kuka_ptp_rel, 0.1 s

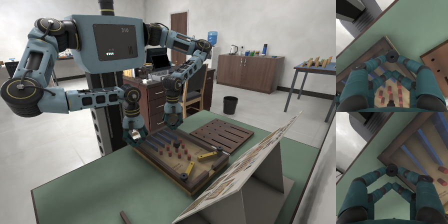R joints 46 36 -85 116 48 -86 34, 318 -79 845, 0 0 -100, 69 72 0, 21, tips 18 -19 130, 19 18 131, -19 6 127, -19 -7 127. L joints 69 45 -109 120 58 -70 -43, 323 137 843, 0 0 -100, 60 80 0, 18, tips 19 17 130, 19 -17 131, -19 -6 127, -19 7 127. Torso joints 782. Base. Camera 859 -373 1256, -68 61 -41, 67 74 -2

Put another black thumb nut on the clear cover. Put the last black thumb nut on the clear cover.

R: PTP_REL {A1 -2.76, A2 -0.10, A3 2.20, A4 0.72, A5 -1.83, A6 -1.39, A7 11.58}
R: GRIP(5.8)
L: PTP_REL {A1 1.30, A2 -0.23, A3 -1.85, A4 0.88, A5 -0.31, A6 1.15, A7 -11.13}
L: GRIP(3.2)
